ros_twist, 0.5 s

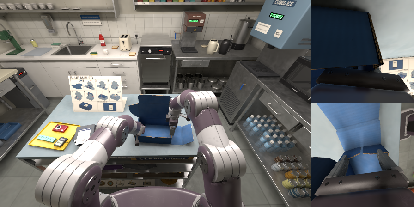R 510 -112 966, 1 1 -100, -99 11 -1, 86. L 540 127 915, 58 13 -80, 7 97 21, 24. Base. Head 0 43. Camera 19 -1 1653, 73 0 -69, 0 -100 0

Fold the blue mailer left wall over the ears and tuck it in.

right_twist: {linear: {x: 0.000, y: -0.001, z: 0.000}, angular: {x: -0.01, y: 0.00, z: 0.01}}
right_gripper: {position: 0.086}
left_twist: {linear: {x: 0.000, y: 0.002, z: -0.010}, angular: {x: 0.00, y: 0.00, z: 0.01}}
left_gripper: {position: 0.025}
cmd_vel: {linear: {x: 0.000, y: 0.000}, angular: {z: 0.000}}
head: {pan: 0.00, tilt: 0.00}
